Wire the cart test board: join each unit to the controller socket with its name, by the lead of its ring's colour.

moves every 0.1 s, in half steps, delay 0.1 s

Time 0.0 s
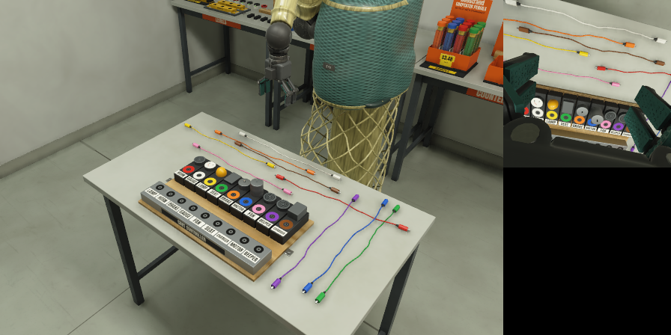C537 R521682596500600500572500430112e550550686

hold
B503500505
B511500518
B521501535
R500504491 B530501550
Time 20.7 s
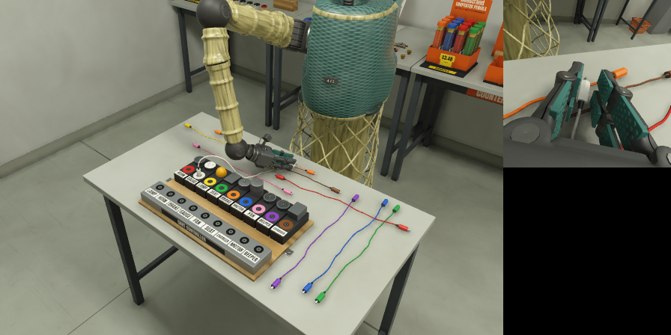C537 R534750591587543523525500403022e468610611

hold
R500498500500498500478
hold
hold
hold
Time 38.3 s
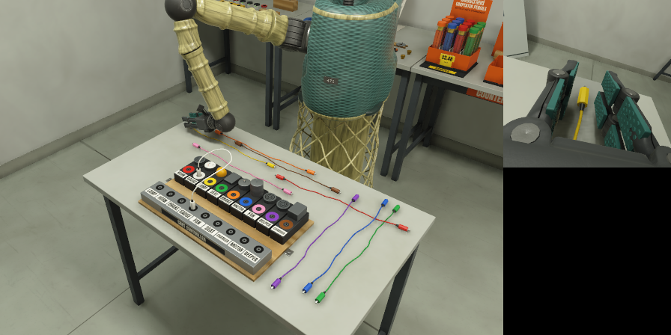C537 R429747667427531561564501577026e435615649

R499510502
R501510503
R500508504
R497508505e491508509
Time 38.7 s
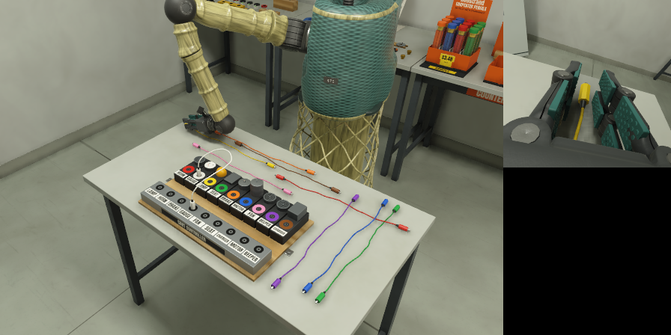C537 R428749668427531561564500577027e435618647

R495508506e494508508
R496508507e496508503
R497506505
R501498498
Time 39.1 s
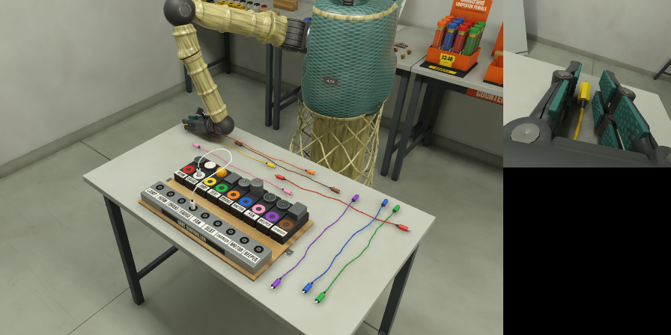C537 R427751669427531561564500577027e434619648

hold
hold
hold
hold
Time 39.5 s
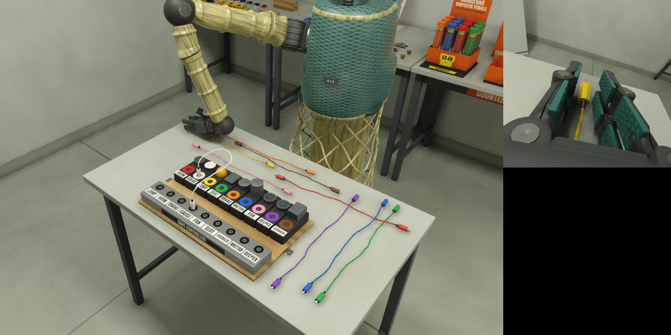C537 R427751669427531561564500577027e434619648

hold
hold
R502498501500500500473
hold
hold
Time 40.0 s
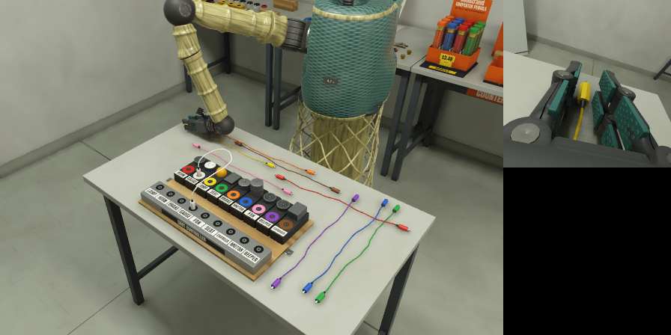C537 R427750669427531561564500577023e434619648

hold
R501492498
R501456498
R500422500e518424536
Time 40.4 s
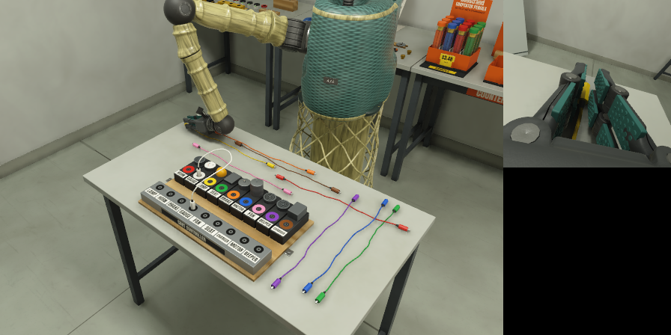C537 R427749669427531561564500577014e434618648

R504438502e513442533
hold
R498500499
hold
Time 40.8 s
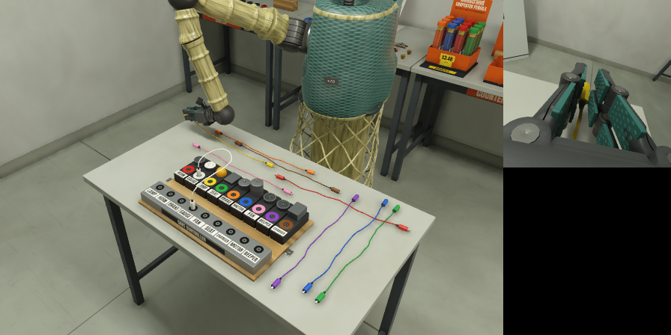C537 R428739669427531560564501577014e436607654

hold
hold
R504498502
R502498501
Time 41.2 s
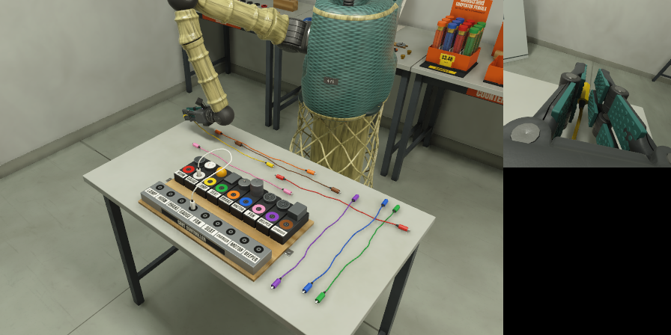C537 R428739669427531561564501577014e437608654

R502498501
hold
hold
hold
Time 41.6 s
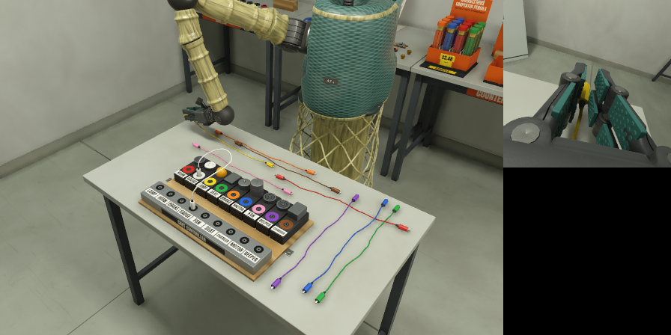C537 R428739669427531561564500577014e437607654

R500462500497496496500
R503424499495492493500
R508404493492488489500e571370537
R510400485490484488500e617350502
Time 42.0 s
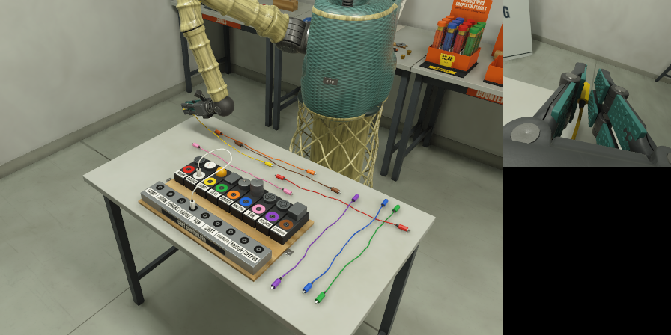C537 R428729669426536556561500580014e440597659

R511402470491482487500e648346488
R512408457491480482500e667356491
R515416447488478479500e662374515
R518424431487474476500e621398566
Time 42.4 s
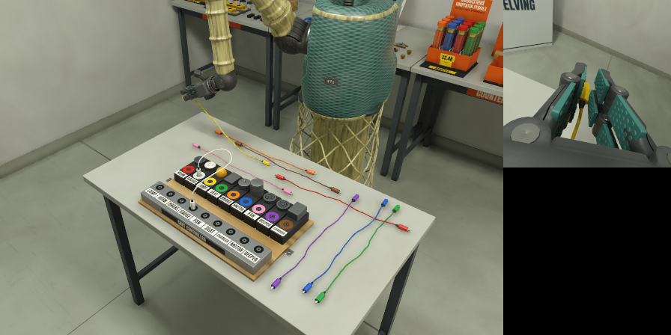C537 R430708662423549542548500588014e470565659

R520436414487470471500e573422605
R518452404487466467500e538448612
R516468399488464465500e511472599
R518482395491464464500e486492582
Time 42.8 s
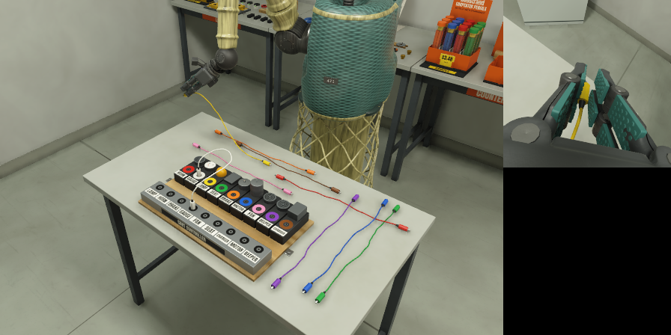C537 R435696643430568520527500596014e489548677

R517488393494462463500e466508570
R515494393496462462500e444520559
R512496394497464461500e423536551
R510498394501464462500e404552542
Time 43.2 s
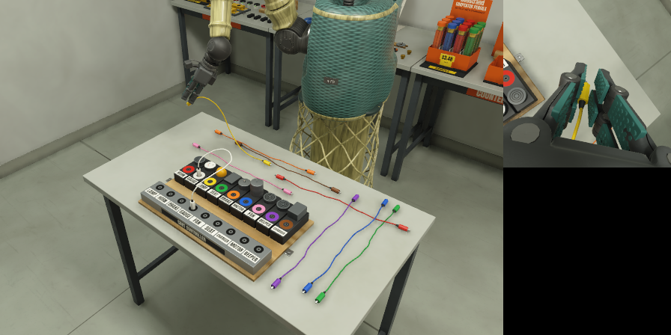C537 R439693620448585500499499600014e483548692

R511500392502464463500e390568528
R512502390505464462500e386580509
R514502391509466464500e392588485
R515504389511466465500e392600465
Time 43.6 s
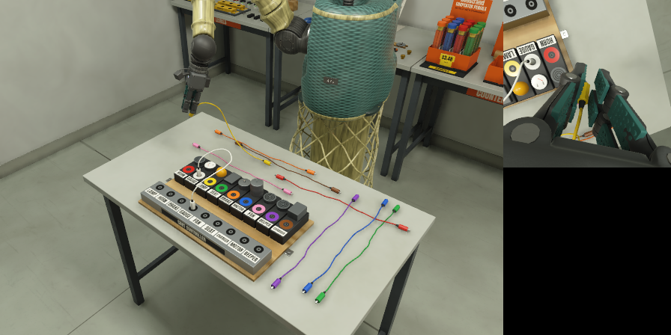C537 R441692597474596493473499596014e463561696

R515508389511466468500e410598442
R515512389513468469500e437586415
R517516388514470471500e458576395
R519524389515472474500
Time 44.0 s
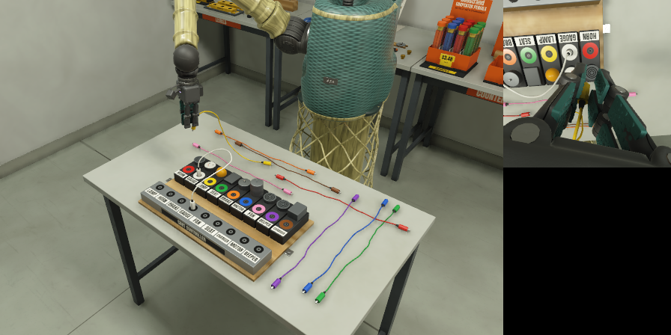C537 R444693573498600500450499586014e445580683

R519536393514474476500
R517556402515476478500
R516576414514476480500
R511600441515478483500
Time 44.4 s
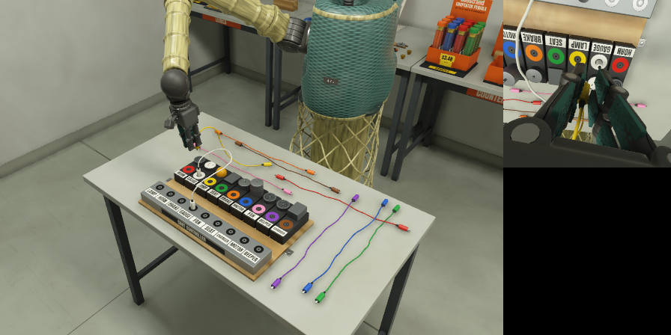C537 R448702550513598512433500574014e443594656

R507618472514480485500
R512620504510486489500
R520604523505494494500
R531568537
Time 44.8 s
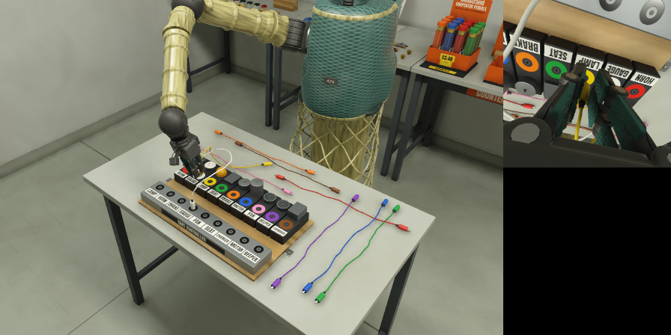C537 R451725545520595523424500565014e443612638

R533532541502500501500e487504518
R523510527e490500515
Re497500505
R500500500501500498500
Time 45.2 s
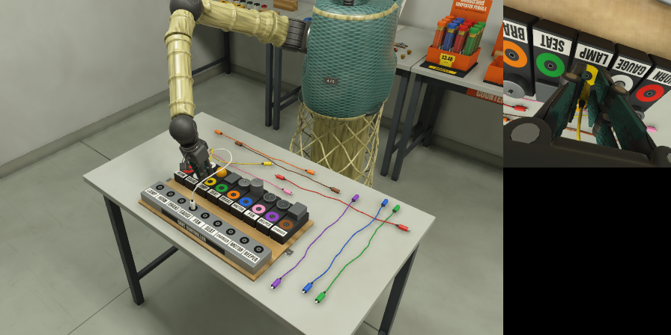C537 R456732552520595524424500565014e441614639

hold
hold
hold
hold
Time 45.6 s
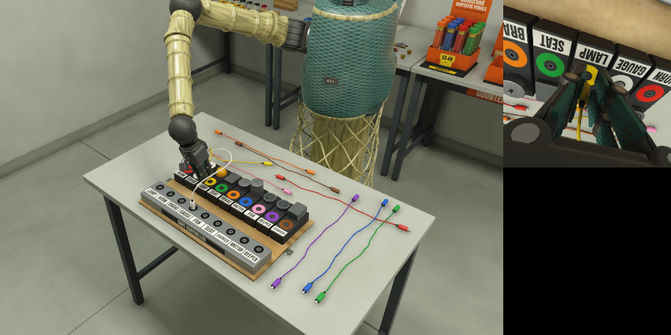C537 R456732552521595524424500565014e441614639

R502508501
R502516501498500499500
R502516501
R500510500
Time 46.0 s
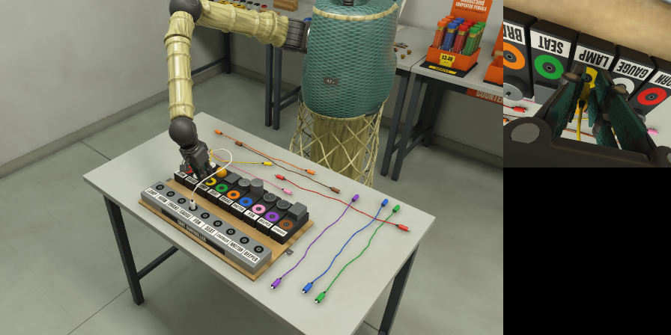C537 R456734552521595524424501565014e441615639

R500508500
R502510501
R502514501
R502518501
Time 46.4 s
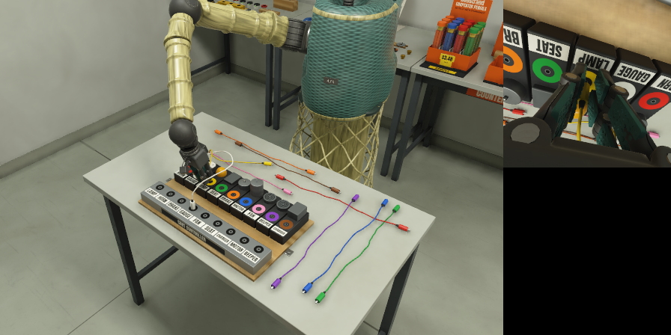C537 R456736551521595523424501565014e440616639

R502520501
R502522501
R502524501
R502522501
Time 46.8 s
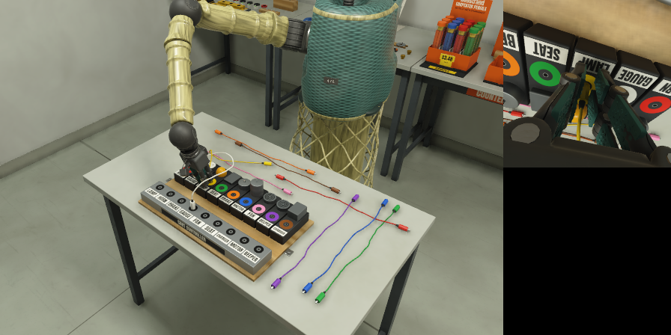C537 R456738551522595524424501565014e440618638

hold
hold
R501512503
R501502503
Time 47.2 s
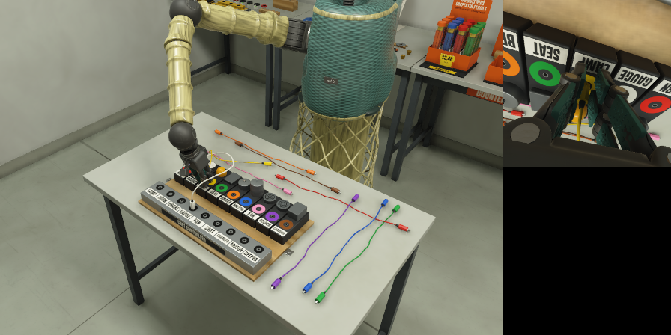C537 R456738551522594525424501565014e440618637

R501500503
hold
R502500501
hold
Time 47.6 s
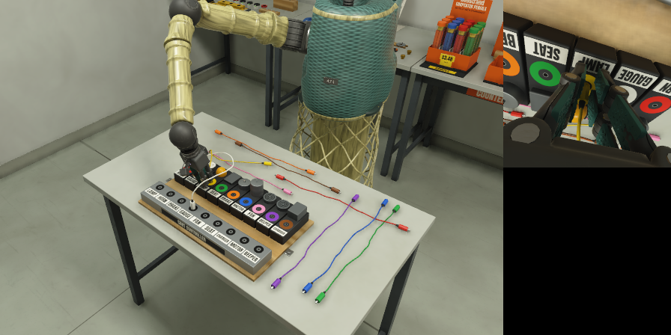C537 R456738551521595524424501565014e440617638

R502500501500500500515
hold
hold
hold
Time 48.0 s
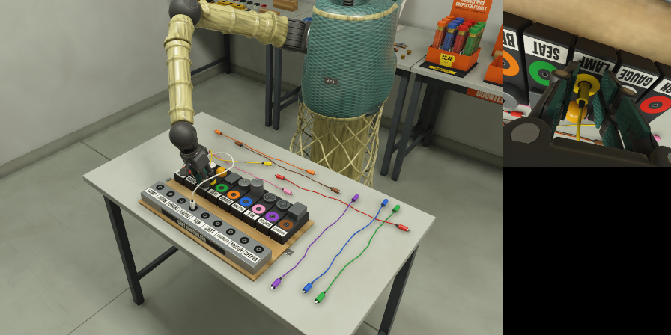C537 R456738552521595524424501565030e440617638

R500494500
R500462500499502502500
R499428502496510503500
R501408507492526507500
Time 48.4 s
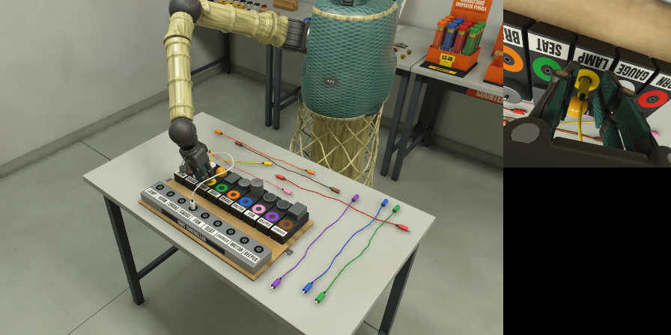C537 R456733552521595523425501566030e440615639

R501404516489542513500
R505408521490552515500
R510416525489554517512
R515424528491554518500
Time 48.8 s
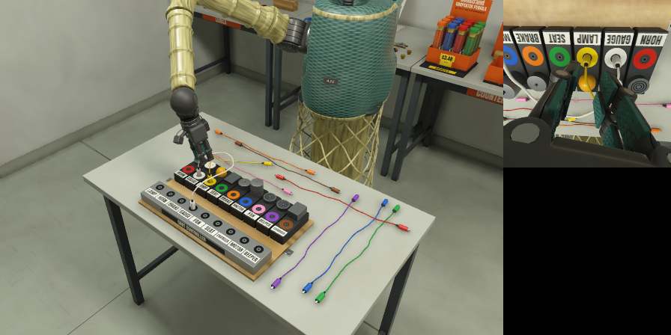C537 R456713555517598509450501586030e442599652

R522428533495556520500e553406546
R529438537497556521500
R534446539498558521500
R540454542500558522500
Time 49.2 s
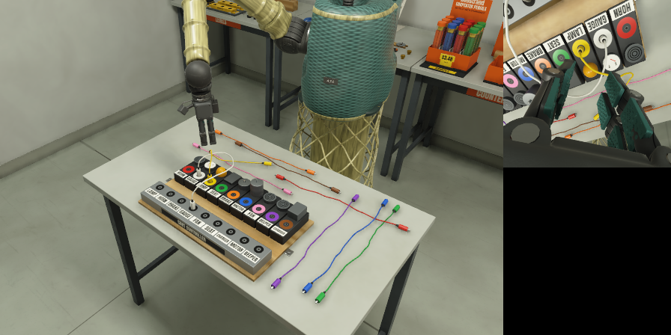C537 R461699563503600499490502599042e454578663

R543460544505558522500
R547468545507558521500
R549476546507558521500
R549482544510558521500
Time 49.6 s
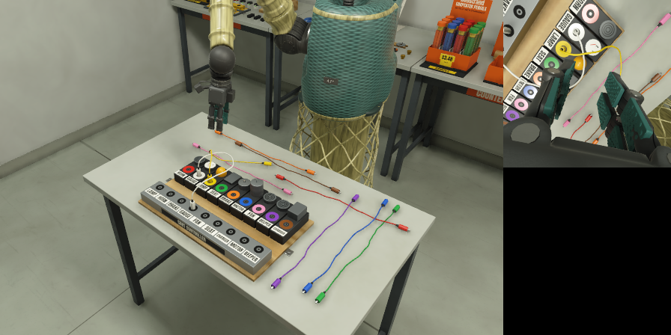C537 R471691573487599503533501594042e479558663

R552486544514558518500
R553492542516560517500
R552498539519560516500
R552504539520558514500
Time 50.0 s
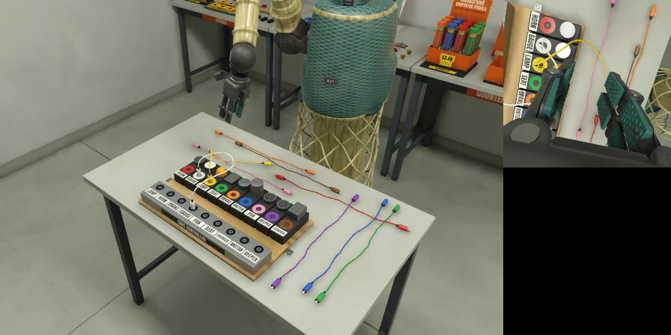C537 R482688583478595520571501570042e507548655

R551510536521558512500e566510448
R550518534522560509500e548518443
R549524531522562504500
R545530527523560503500
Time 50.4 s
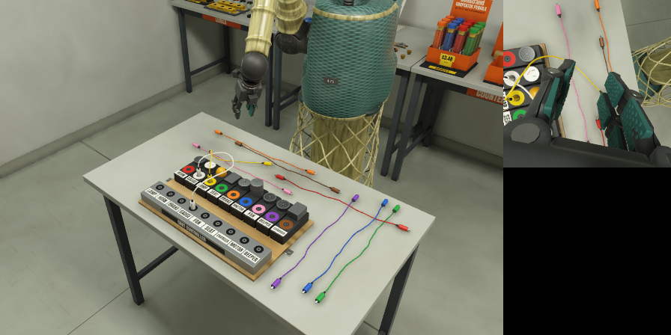C537 R492690591484589543595501532042e524549644

R540536522524560501500
R535544519525562499500
R531548518524562496500
R527552513523560494500
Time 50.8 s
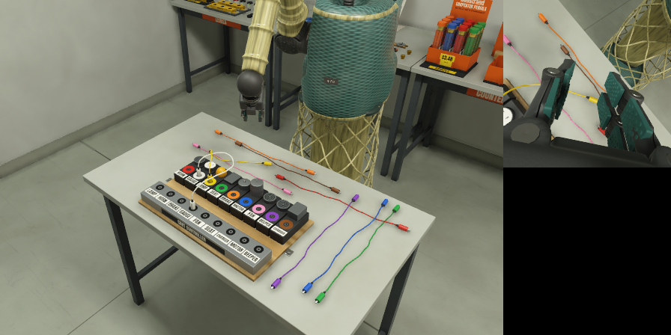C537 R501699596507580560599501487042e526557631

R522556511522560491500
R518560509520560487500
R513562509518560486500
R508566506517560484500
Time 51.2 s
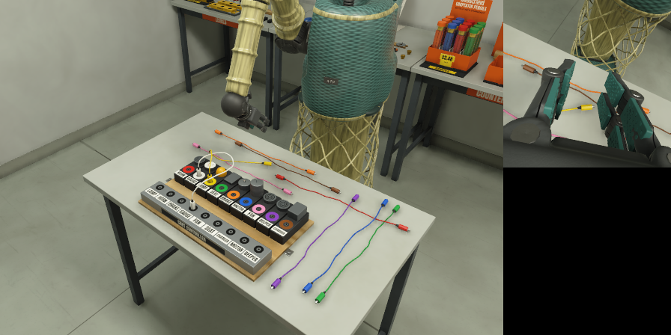C537 R505711598540568561583500445042e514568620

R506570505515558483500
R504574504513558482500
R503576504511556483500
R500580504509552482500e394580501
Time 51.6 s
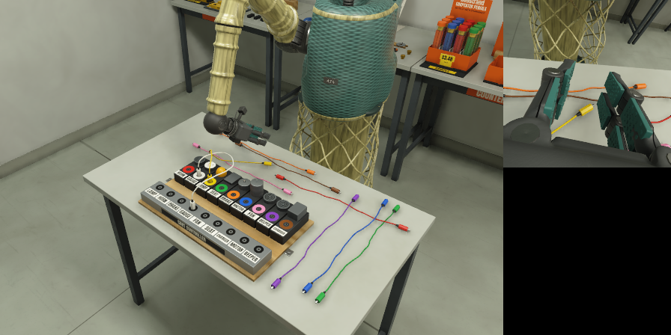C537 R506726599572554544552500415042e492583615

R498580504505546485500e402582505
R497572501501534489500e421572506
R500558500499520493500
R502532501499510497500
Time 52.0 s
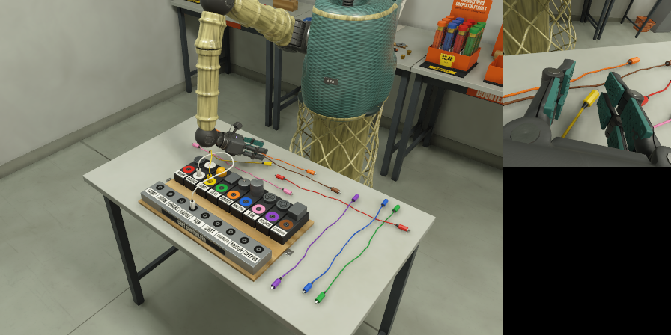C537 R506743599587544522525500403042e472600615

hold
R502500501
hold
R500500500
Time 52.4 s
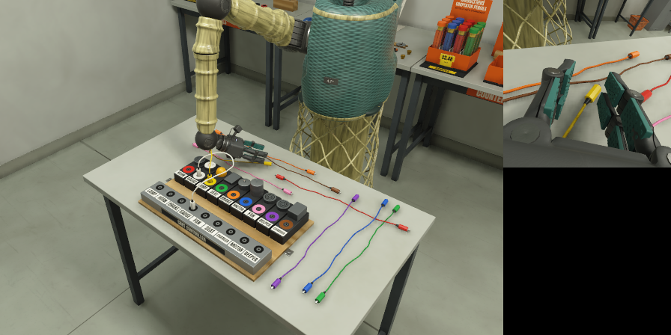C537 R506745600588544520522499403042e468604616

hold
R500500500
R498500499
hold
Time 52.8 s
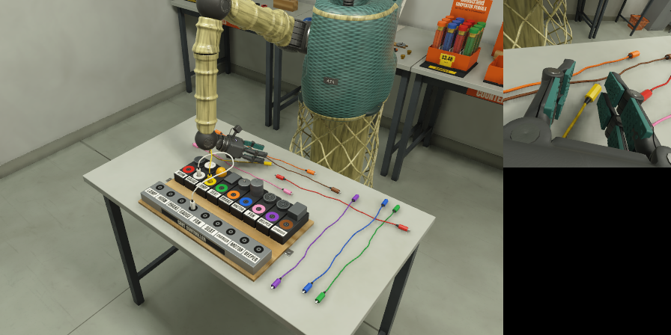C537 R506745600588544520522499403042e468604616

hold
hold
R504498497503516495500
R507498495503534490500
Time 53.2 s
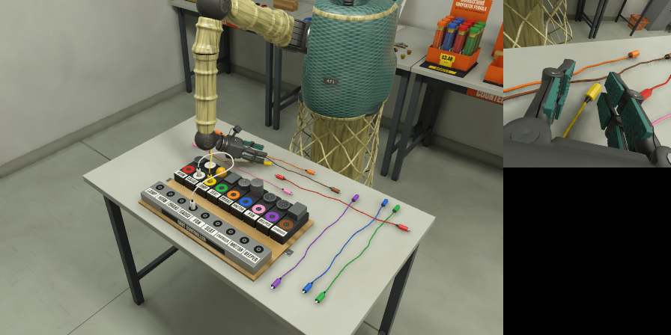C537 R506745599588544519521500402042e468604616

R506500496501544485500
R505500498501548485500
R508498497500542487500e435520559
R508496497498532490500
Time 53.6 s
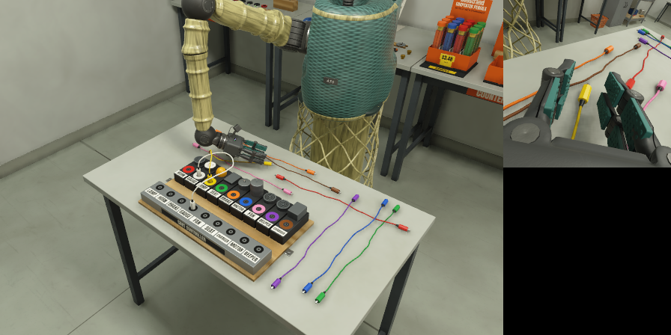C537 R507746598594534490489501401042e454608627

R505498498500518496500
hold
R501500498
hold
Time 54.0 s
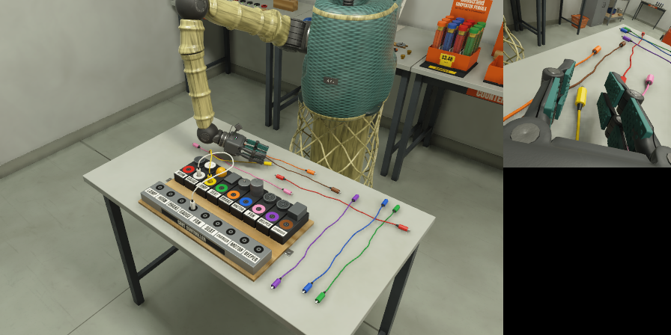C537 R508745598593531479478501402042e448610633

hold
hold
R502502501498500499500
R504504502
R505508503498502499480
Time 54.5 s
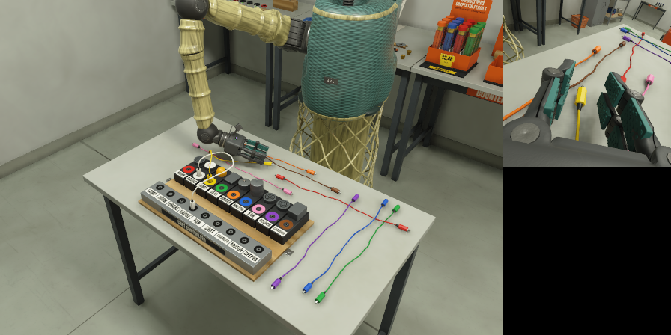C537 R508745598593531479478500402042e447610633

R504510500
R504512500
R503512499
R503510499
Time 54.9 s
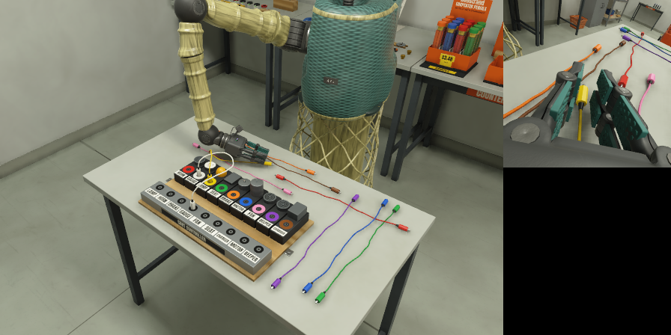C537 R509748598593530478477500403022e446613633

R505508498
R507508499
R508508497
R508508497
